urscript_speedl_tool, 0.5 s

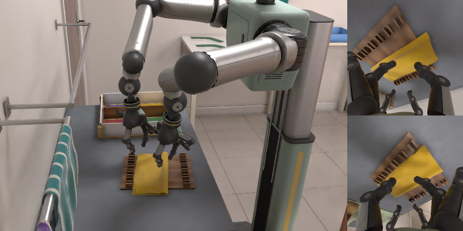R -112 704 1173, 12 99 -9, 61 0 79, 39, tips 0 -29 145, 23 103 129, 0 28 147, -23 102 130. L -9 705 1090, -12 99 9, -61 0 -79, 40, tips 0 30 145, 23 -102 130, 0 -28 146, -23 -102 129. Base. Camera 800, 1 44 90, 100 -3 0

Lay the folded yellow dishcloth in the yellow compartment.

speedl(in_tool([-0.020, -0.019, 0.028, -0.07, -0.05, -0.42]), a=5) # right
rq_move(175) # right
set_thumb([0.000, 0.000, 0.000]) # right
set_index([0.000, 0.000, 0.000]) # right
set_middle([0.000, 0.000, 0.000]) # right
set_ring([0.000, 0.000, 0.000]) # right
speedl(in_tool([-0.011, -0.024, 0.027, -0.07, -0.04, -0.40]), a=5) # left
rq_move(174) # left
set_thumb([0.000, 0.000, 0.000]) # left
set_index([0.000, 0.000, 0.000]) # left
set_middle([0.000, 0.000, 0.000]) # left
set_ring([0.000, 0.000, 0.000]) # left
set_base([0.000, 0.000, 0.000])
